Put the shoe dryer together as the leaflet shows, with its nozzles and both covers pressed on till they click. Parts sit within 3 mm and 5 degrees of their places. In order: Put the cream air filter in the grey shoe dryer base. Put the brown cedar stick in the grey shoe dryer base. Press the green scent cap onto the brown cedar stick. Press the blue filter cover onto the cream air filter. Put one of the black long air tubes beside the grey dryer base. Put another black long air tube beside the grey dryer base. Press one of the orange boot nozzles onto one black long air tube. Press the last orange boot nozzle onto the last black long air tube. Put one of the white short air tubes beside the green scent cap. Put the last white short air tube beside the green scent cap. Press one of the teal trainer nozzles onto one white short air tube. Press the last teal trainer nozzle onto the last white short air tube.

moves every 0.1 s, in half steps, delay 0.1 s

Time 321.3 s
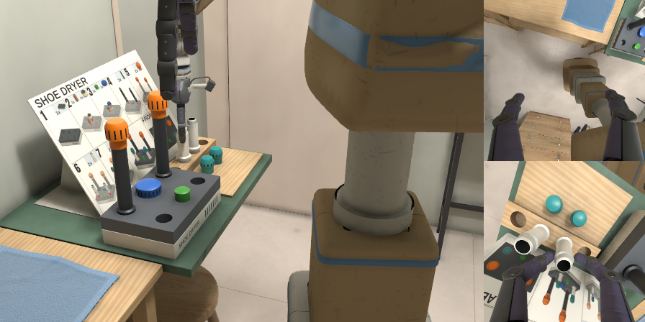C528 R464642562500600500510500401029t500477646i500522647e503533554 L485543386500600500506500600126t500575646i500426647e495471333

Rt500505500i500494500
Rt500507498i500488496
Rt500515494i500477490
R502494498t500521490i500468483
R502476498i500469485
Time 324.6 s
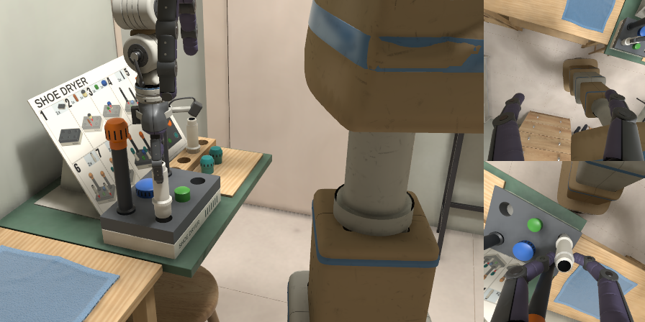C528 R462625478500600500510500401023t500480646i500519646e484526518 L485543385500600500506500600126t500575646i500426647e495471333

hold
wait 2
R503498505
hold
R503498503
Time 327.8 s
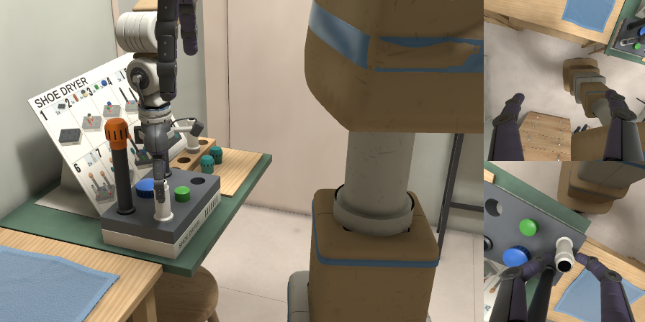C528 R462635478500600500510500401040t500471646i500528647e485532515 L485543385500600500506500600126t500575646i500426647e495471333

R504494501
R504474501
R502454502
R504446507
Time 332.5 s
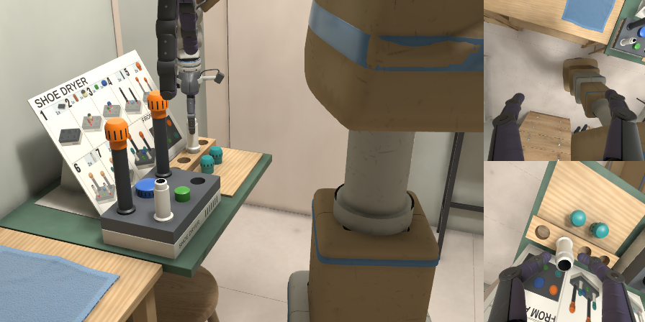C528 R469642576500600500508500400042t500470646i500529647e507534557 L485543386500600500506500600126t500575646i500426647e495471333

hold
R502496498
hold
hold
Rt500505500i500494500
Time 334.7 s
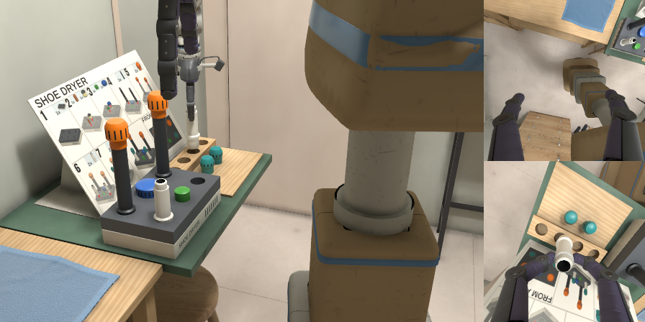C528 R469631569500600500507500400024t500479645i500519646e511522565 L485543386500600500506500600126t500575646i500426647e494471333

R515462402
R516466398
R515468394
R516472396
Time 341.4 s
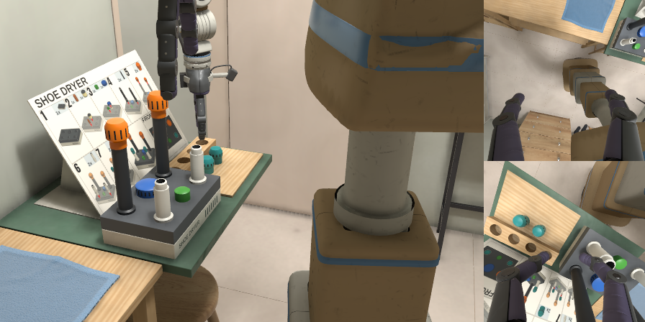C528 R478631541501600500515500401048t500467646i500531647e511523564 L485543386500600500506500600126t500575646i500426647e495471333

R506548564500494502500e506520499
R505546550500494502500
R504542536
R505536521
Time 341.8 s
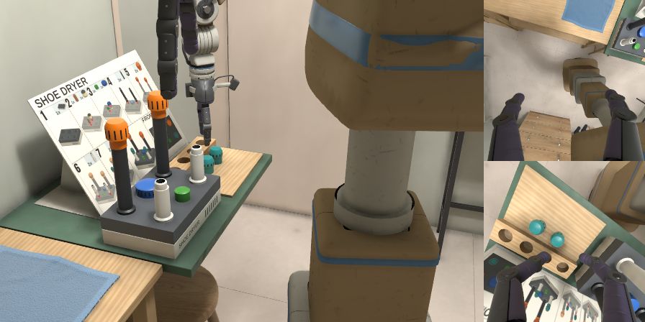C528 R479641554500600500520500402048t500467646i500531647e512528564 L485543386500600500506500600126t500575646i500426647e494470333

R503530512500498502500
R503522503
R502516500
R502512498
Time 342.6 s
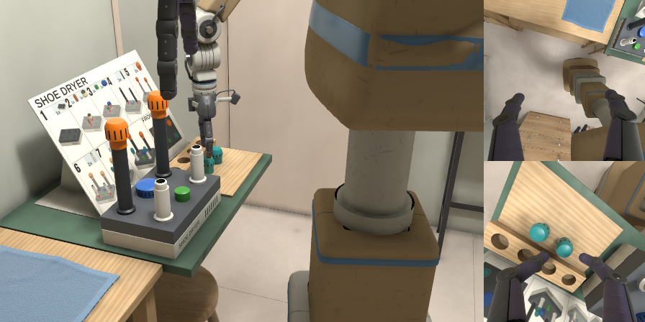C528 R479650557500600500521500402048t500467646i500531647e511533561 L485543386500600500506500600126t500575646i500426647e494470333

R502510498
R502524498
R503532497
R502532500
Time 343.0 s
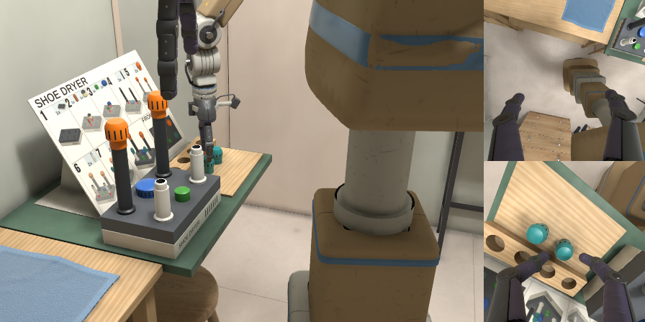C528 R479654557500600500521500402048t500467646i500531647e510537559 L485543386500600500506500600126t500575646i500426647e494470333

R502524500
R502514498
R503506497
hold
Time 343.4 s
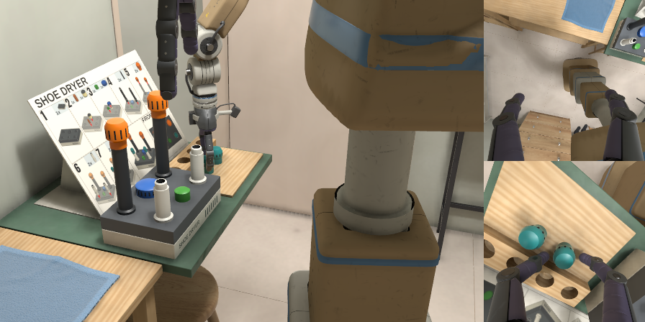C528 R479659557500600500521500402048t500467646i500531647e510541556 L485543386500600500506500600126t500575646i500426647e494470333

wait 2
Rt500504500i500495500
hold
Rt500504500i500495500
Rt500504500i500495500
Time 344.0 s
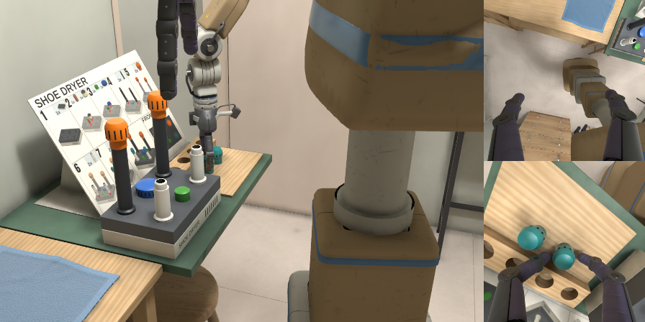C528 R479659557500600500521500402040t500471646i500528647e510541556 L485543386500600500506500600126t500575646i500426647e494470333

Rt500504500i500495500
Rt500504500i500495500
Rt500501500i500499500
Rt500517494i500474489
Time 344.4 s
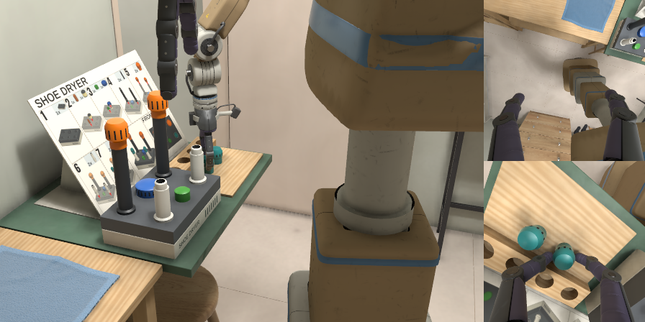C528 R479659557500600500521500402034t500474646i500524647e510541556 L485543386500600500506500600126t500575646i500426647e494470333

Rt500534483i500452470
Rt500545471i500442451
R502492500
R502474498
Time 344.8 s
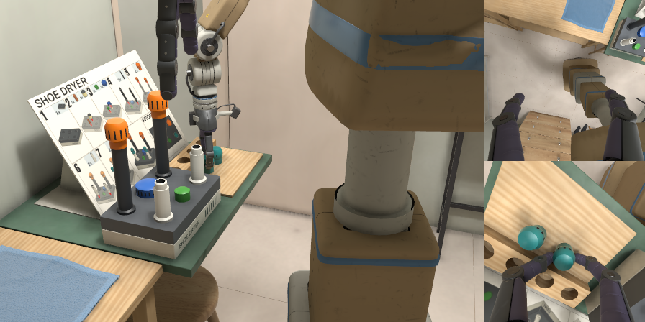C528 R479658557500600500521500402028t500477644i500522645e510541556 L485543386500600500506500600126t500575646i500426647e494470333

R501450496
R500424492500502498500
R498406484500504498500
R495400468e502434526
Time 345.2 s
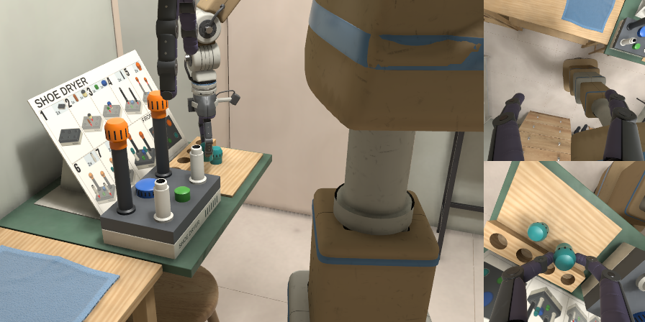C528 R479645555500600500520500402028t500478644i500522645e512530563 L485543386500600500506500600126t500575646i500426647e494470333

R494398454500504500500e496438517
R490408439
R485418425500506498500
R482430412500506498500
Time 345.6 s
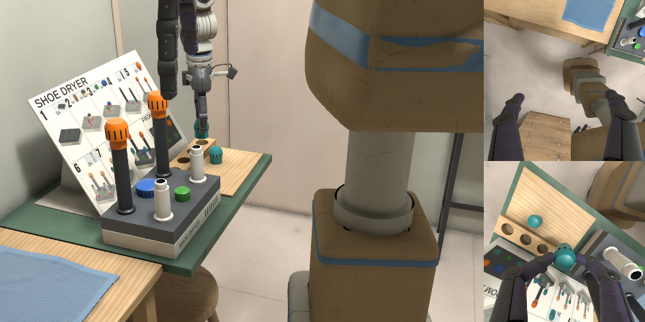C528 R476626543499600500517500401028t500478644i500522645e511519565 L486543386500600500506500600126t500575646i500426647e495471333

R481442404500506498500
R479452398
R481462396500504498500
R480470392500506500500e437494430
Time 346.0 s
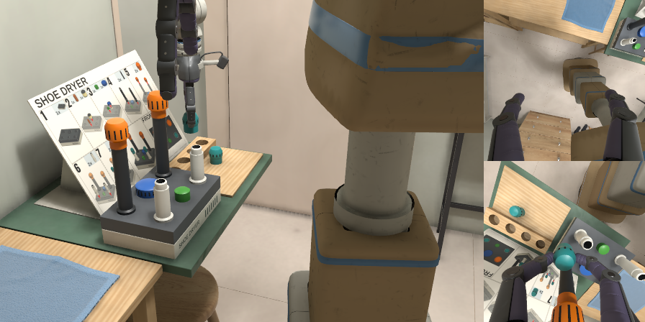C528 R472616523500600500514500401028t500478644i500522645e501517557 L485543386500600500506500600126t500575646i500426647e494471333

R480476390500506500500e440492425
R478484390500504500500
R480490394500504498500
R480494400
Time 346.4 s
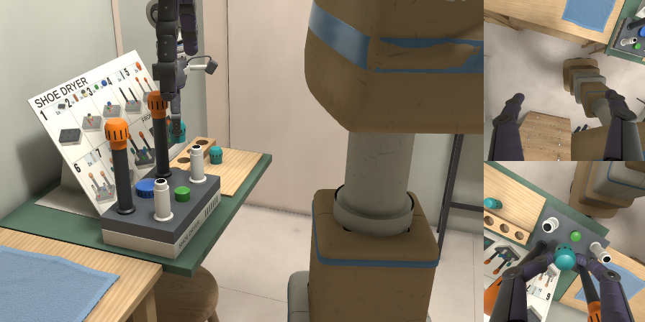C528 R467613500500600500510500400028t500478644i500522645e489516540 L485543386500600500506500600126t500575646i500426647e495471333

R484498407498504500500
R487504421
R490508435
R491514451500502500500
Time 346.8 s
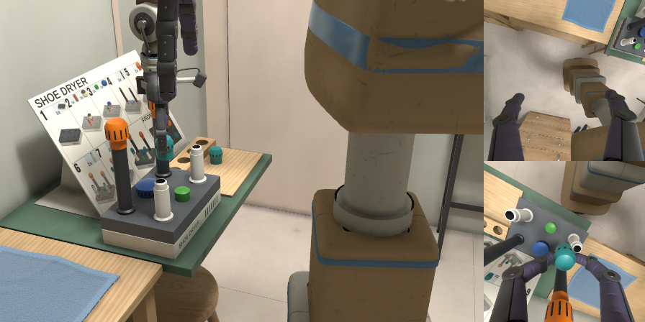C528 R463614483500600500508500400028t500478644i500522645e484519525 L485543385500600500506500600126t500575646i500426647e495471333

R495516466
R498518482
R501518494
R502514500
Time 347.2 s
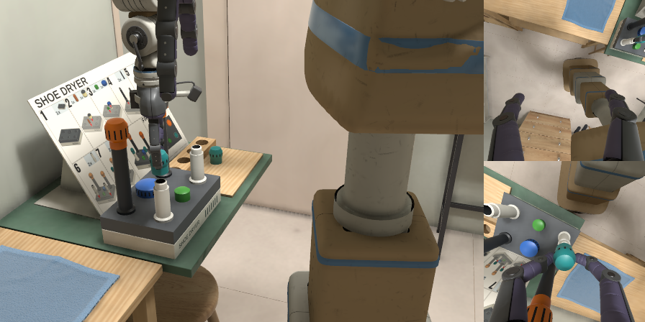C528 R462618478501600500507500400028t500478644i500522645e483522519 L485543385500600500506500600126t500575646i500426647e495471333

R502508502
R502502502500500502500
hold
hold
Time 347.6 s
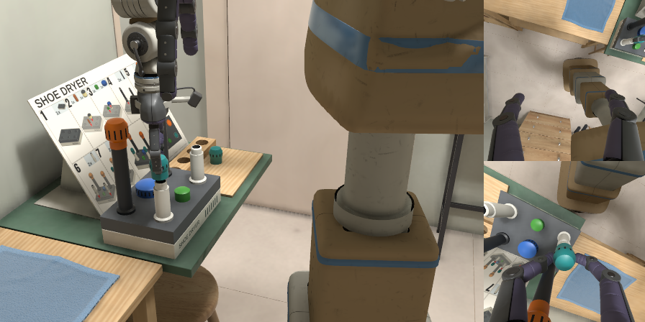C528 R462620478500600500507500400028t500478644i500522645e483523519 L485543385500600500506500600126t500575646i500426647e495471333

hold
hold
hold
R503498503
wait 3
R502506502
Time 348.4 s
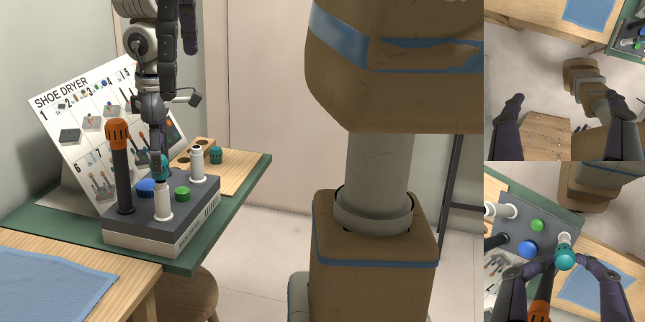C528 R462620478500600500507500400028t500478644i500522645e483523519 L485543385500600500506500600126t500575646i500426647e495471333

R502512502
R504516501
R504516501
hold
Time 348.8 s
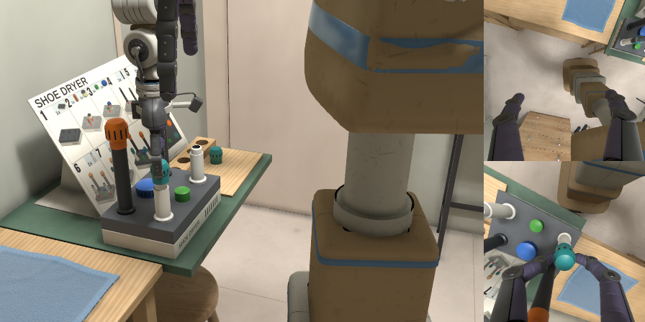C528 R462623478500600500507500400028t500478644i500522645e484526518 L485543385500600500506500600126t500575646i500426647e495471333

hold
hold
R502504502t500542474i500442451
R502510502
R502520502
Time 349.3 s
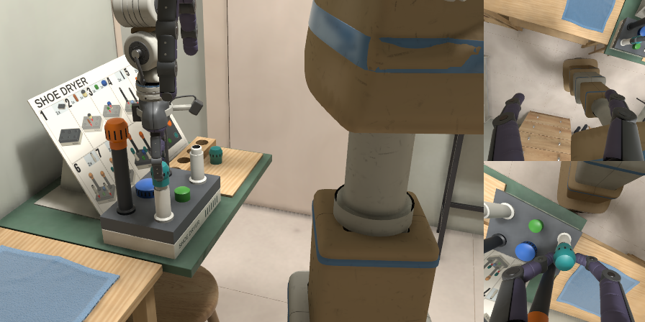C528 R462624478500600500507500400028t500478644i500522645e484526518 L485543385500600500506500600126t500575646i500426647e495471333

R502528502
R502530502
R505534503t500542473i500442453
R505528503
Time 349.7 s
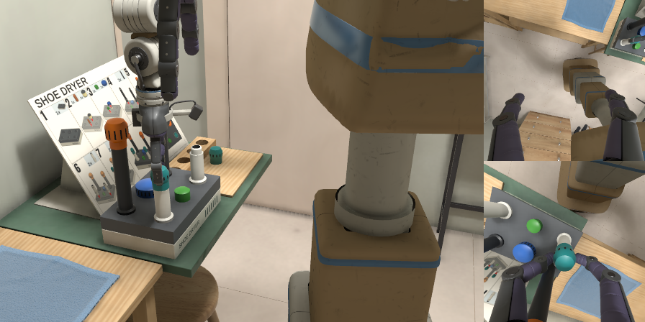C528 R462626478500600500507500400028t500477643i500522644e484528517 L486543385500600500506500600126t500575646i500426647e494471333

R505524503
R498498502500500500500i500444455
hold
hold
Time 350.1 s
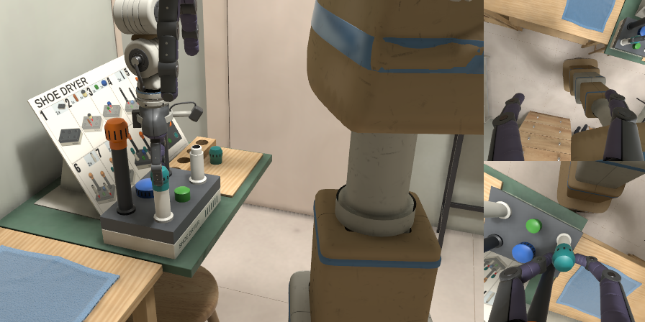C528 R461626478500600500507500400028t500476643i500521644e484528517 L485544385500600500506500600126t500575646i500426647e494471333

hold
hold
R505498503
Rt500529487i500460478
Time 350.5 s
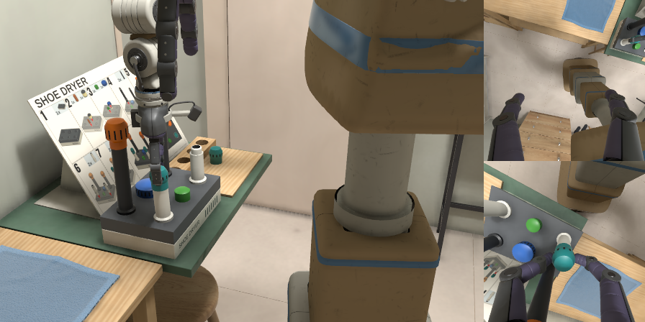C528 R461626478500600500507500400028t500476643i500521644e484528517 L486543385500600500506500600126t500575646i500426647e495471333

Rt500505498i500492498
Rt500498500i500501500
R502500502t500496500i500502500
Rt500497500i500502500
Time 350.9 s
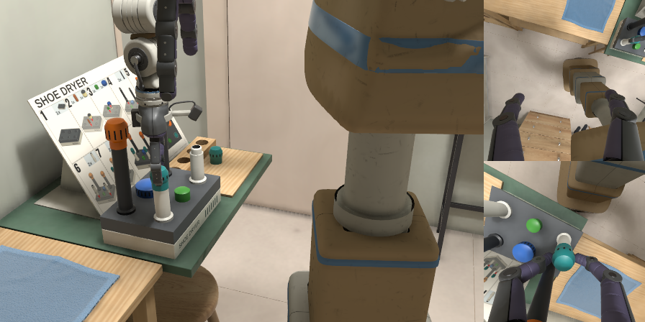C528 R461626478500600500507500400033t500474643i500523645e484528517 L485543385500600500506500600126t500575646i500426647e495471333

hold
Ri500501500
Rt500501500i500502500
R502488502t500502500
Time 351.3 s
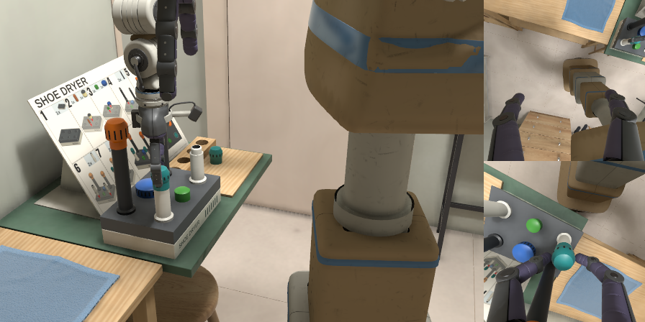C528 R461627478500600500507500400036t500472643i500524645e484528517 L485543385500600500506500600126t500575646i500426647e495471333

R502470502t500501500i500503500
R503454503t500498502i500504501
R504450509t500497502i500504501
R506456519t500496502i500504501
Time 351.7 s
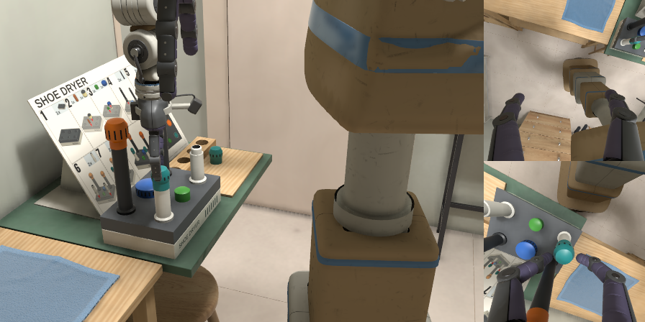C528 R461620478499600500507500400040t500472644i500528645e484523520 L485543385500600500506500600126t500575646i500426647e495471333

R512468534
R516478554i500502501
R521490577
R525500593
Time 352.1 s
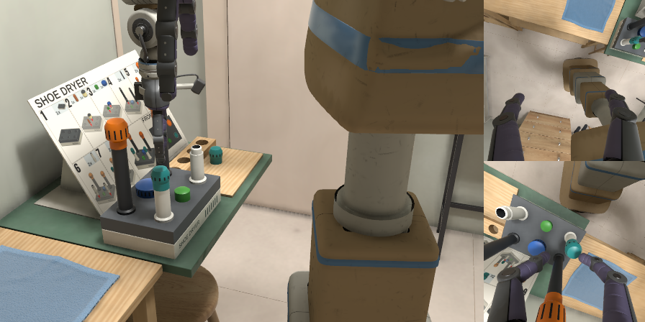C528 R464614487499600500507500400046t500469646i500531646e486520531 L485543385500600500506500600126t500575646i500426647e495471333

R526508601e534494580
R527514605e540496577
R527518603e545500574
R529520602e551504571
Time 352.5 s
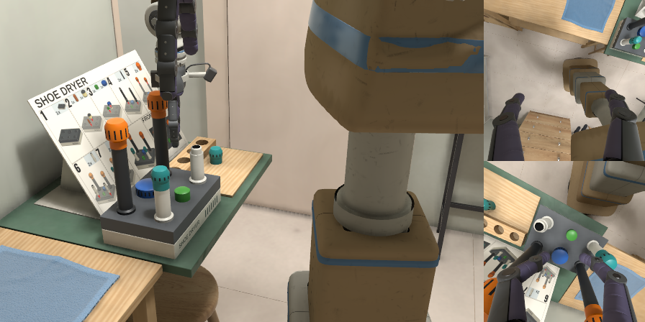C528 R469617508500600500507500400047t500469646i500532647e495519549 L485543386500600500506500600126t500575646i500426647e495471333

R528522600e551504562
R526526599e551502556
R526528599
R526530597
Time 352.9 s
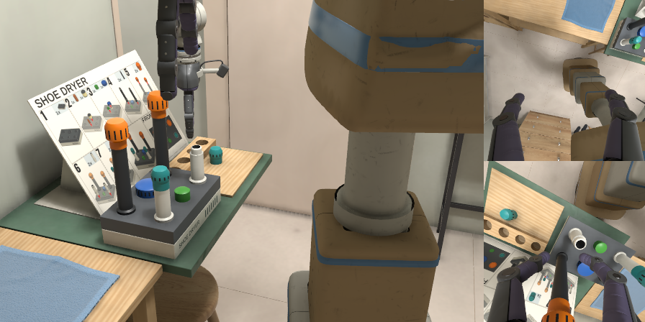C528 R474623529500600500507500400047t500469646i500532647e506520561 L485543386500600500506500600126t500575646i500426647e495471333

R526532597500500500500
R526534597
R526538597
R526540589
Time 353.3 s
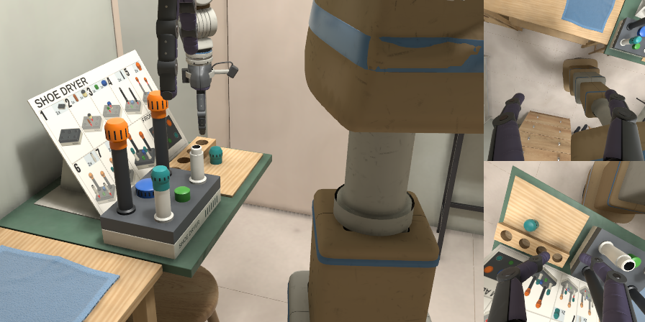C528 R479630550500600500507500400047t500469646i500532647e516523568 L485543386500600500506500600126t500575646i500426647e495471333

R522540579
R519540566
R515540550
R510538537
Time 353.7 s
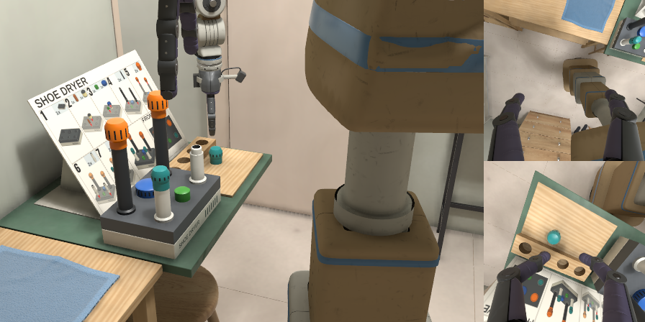C528 R483640566500600500507499400047t500469646i500532647e519528569 L485543386500600500506500600126t500575646i500426647e495471333

R507534521
R504530509
R502524502
R502516500
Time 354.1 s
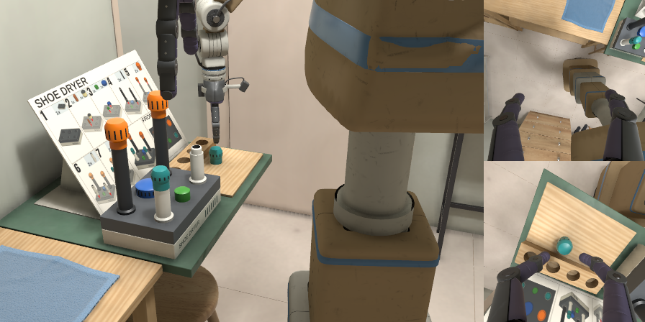C528 R484647571500600500507500400047t500469646i500532647e518533566 L485543386500600500506500600126t500575646i500426647e495471333

R502510498
R502504498
R502500498
hold
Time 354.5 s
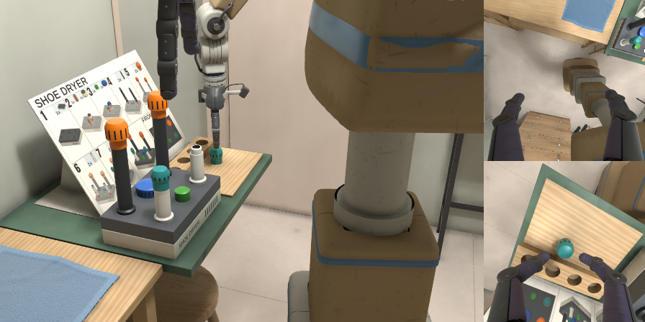C528 R484650571500600500507500400047t500469646i500532647e517534565 L485543386500600500506500600126t500575646i500426647e495471333

hold
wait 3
R503494495
hold
R501496496
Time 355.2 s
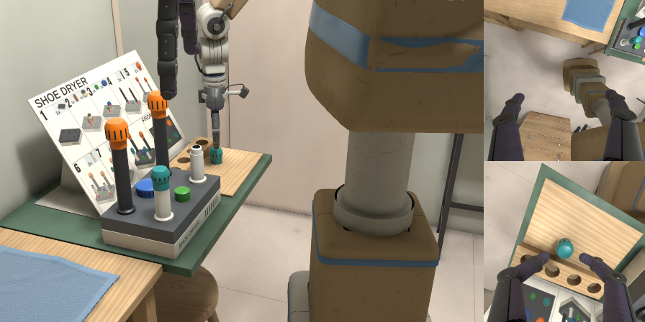C528 R484650571500600500507500400047t500469646i500532647e517534565 L485543386500600500506500600126t500575646i500426647e495471333

hold
hold
R502510498
R502524498
R502530498
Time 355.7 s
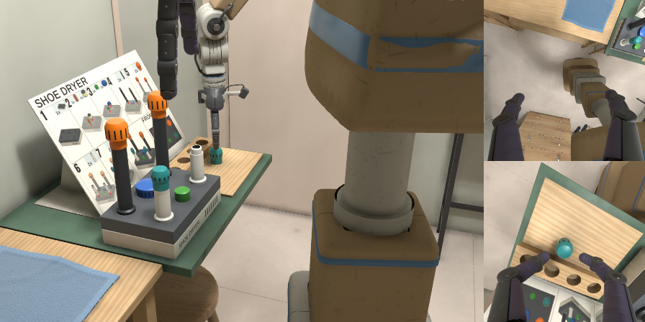C528 R484652570500600500507500400047t500469646i500532647e516537564 L485543386500600500506500600126t500575646i500426647e495471333

R502530498
R502524498
R502514498
R502504500
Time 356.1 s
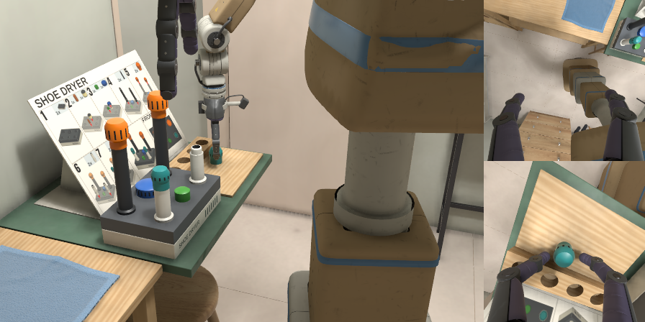C528 R484658570500600500507500400047t500469646i500532647e515542560 L485543386500600500506500600126t500575646i500426647e495471333

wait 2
R502496498
Rt500504500i500495500
hold
Rt500504500i500495500
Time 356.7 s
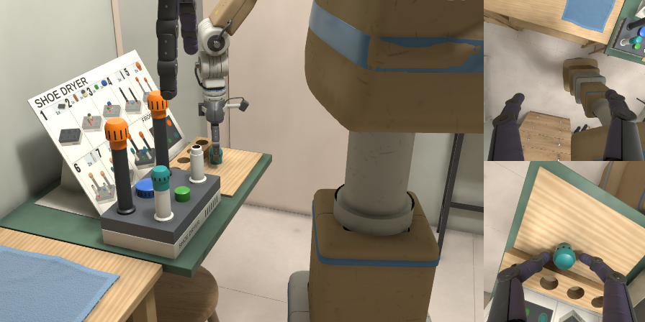C528 R484659570500600500507500400043t500471646i500530647e515542560 L485543386500600500506500600126t500575646i500426647e495471333

Rt500504500i500495500
Rt500504501i500495500
Rt500504500i500495500
Rt500501500i500498500
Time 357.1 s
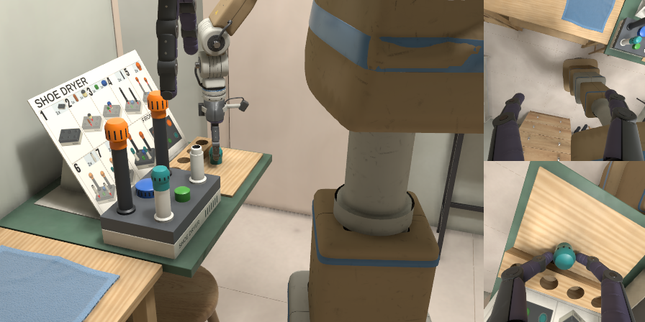C528 R484659570500600500507500400033t500475646i500524647e515542560 L485543386500600500506500600126t500575646i500426647e495471333

Rt500518493i500472489
Rt500535482i500451469
Rt500545470i500442450
R503494497i500443451
R503478495t500544471i500442451e496480509
R500458490t500543472
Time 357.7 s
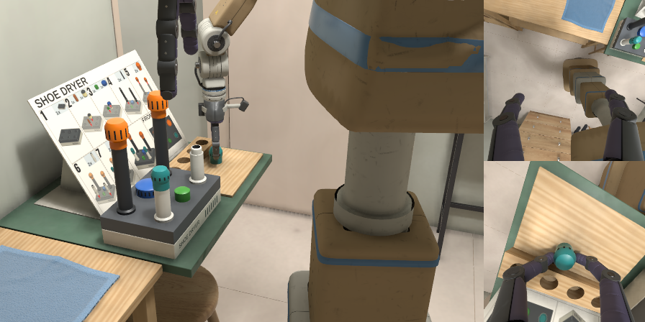C528 R484658570500600500507500400028t500478644i500523646e515540561 L485543386500600500506500600126t500575646i500426647e495471333

R498446474i500441450
R497438458
R495434440
R492430428
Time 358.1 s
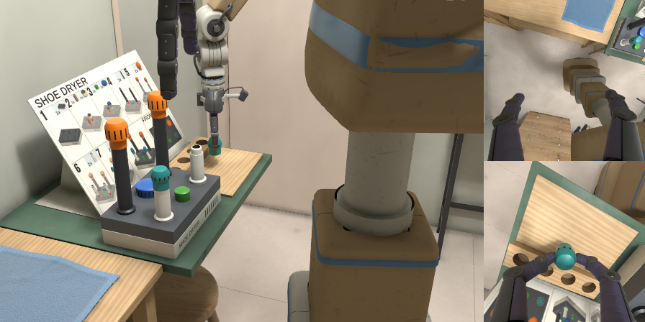C528 R483647564500600500507500400028t500478644i500523646e516530566 L485543386500600500506500600126t500575646i500426647e495471333

R490430420
R490432420
R490434416
R489436414e467476483
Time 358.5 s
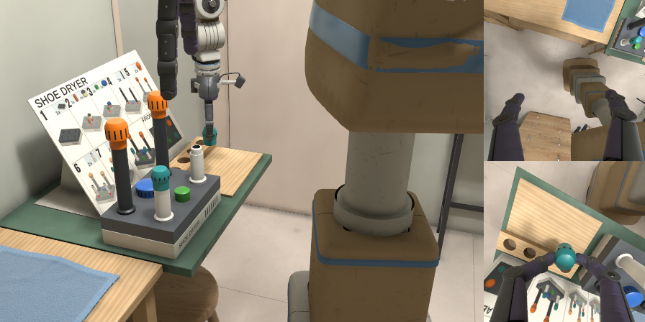C528 R481633548499600500507500400028t500478644i500523646e515524567 L485543386500600500506500600126t500575646i500426647e495471333

R491440414e460474476
R492446418
R492454428
R494458434
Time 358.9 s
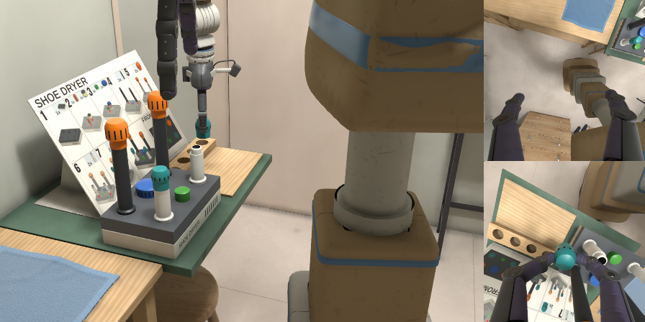C528 R478621531499600500507500400028t500478644i500523646e507519562 L485543386500600500506500600126t500575646i500426647e495471333

R496468444
R495478450
R496492462
R497502470
